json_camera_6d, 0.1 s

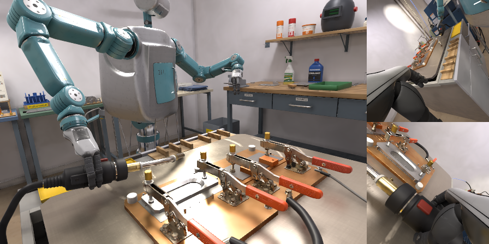R -235 147 589, 6 97 24, 55 17 -81, 45, tips 15 17 124, 21 77 125, 4 77 125. L 295 -167 1276, 3 100 7, 17 -8 98, 96, tips 15 12 123, 21 -106 124, 4 -106 125. Base. Camera 1119, -6 -97 -24
{"right": {"position": [-0.235, 0.147, 0.589], "rotation": [0.831, -0.179, 0.527, 0.554, 0.172, -0.815], "gripper": 0.045, "thumb": [0.015, 0.017, 0.124], "index": [0.021, 0.077, 0.125], "middle": [0.004, 0.077, 0.125]}, "left": {"position": [0.295, -0.167, 1.276], "rotation": [-0.984, 0.015, 0.176, 0.174, -0.076, 0.982], "gripper": 0.096, "thumb": [0.015, 0.012, 0.123], "index": [0.021, -0.106, 0.124], "middle": [0.004, -0.106, 0.125]}, "base": [0.000, 0.000, 0.000]}

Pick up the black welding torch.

{"right": {"position": [-0.236, 0.132, 0.586], "rotation": [0.830, -0.183, 0.527, 0.554, 0.171, -0.815], "gripper": 0.030, "thumb": [0.015, 0.044, 0.117], "index": [0.020, 0.066, 0.124], "middle": [0.004, 0.064, 0.123]}, "left": {"position": [0.295, -0.167, 1.277], "rotation": [-0.984, 0.015, 0.176, 0.174, -0.075, 0.982], "gripper": 0.096, "thumb": [0.015, 0.012, 0.123], "index": [0.021, -0.106, 0.124], "middle": [0.004, -0.106, 0.125]}, "base": [0.000, 0.000, 0.000]}
